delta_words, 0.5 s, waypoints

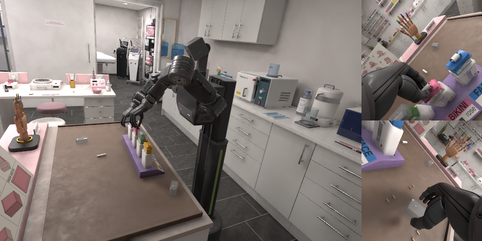R -298 567 1325, 1 100 0, -74 1 -67, 46, tips 12 10 104, 17 69 105, 3 69 105, -10 69 102, -23 71 92. L -192 443 1045, 2 100 -4, 94 -1 33, 10, tips 13 -25 105, 17 -49 106, 3 -48 106, -11 -41 102, -23 -43 92. Base. Camera 1452, 4 35 93, 99 -10 0

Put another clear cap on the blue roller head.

R right 1 down 12 tipaway 0 close 34t501517498i500488499m500490499r500488499l500486500 L left 8 up 31 near 5 cw 4 open 15t500504500i500490499m500489499r500483500l500485500 B500500500
